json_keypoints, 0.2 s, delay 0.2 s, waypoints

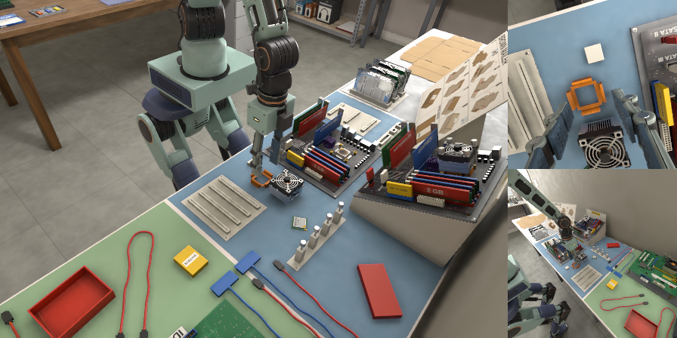R 383 -112 61, 1 0 -100, 0 100 0, 55. Base. Camera 771 -612 630, -47 55 -69, 73 68 5
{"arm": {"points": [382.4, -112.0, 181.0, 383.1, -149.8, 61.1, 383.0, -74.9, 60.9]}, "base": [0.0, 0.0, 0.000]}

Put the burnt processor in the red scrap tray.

{"arm": {"points": [397.3, -78.1, 212.0, 398.3, -104.7, 92.0, 397.4, -51.9, 91.9]}, "base": [0.0, 0.2, 0.000]}
